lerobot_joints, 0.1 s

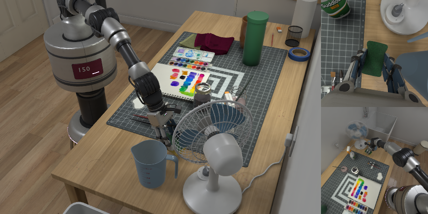R joints -13 79 40 15 44 149, 740 215 78, 27 25 -93, 59 -81 -5, 51. Torso joints 62. Camera 1621 -114 1032, -73 24 -64, 34 94 -4
{"j1.pos": -13.3, "j2.pos": 78.6, "j3.pos": 39.6, "j4.pos": 14.8, "j5.pos": 44.1, "j6.pos": 148.8, "grip.pos": 43, "t1.pos": 61.8}

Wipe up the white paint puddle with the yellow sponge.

{"j1.pos": -12.4, "j2.pos": 74.8, "j3.pos": 46.9, "j4.pos": 20.8, "j5.pos": 42.7, "j6.pos": 143.0, "grip.pos": 37, "t1.pos": 61.9}
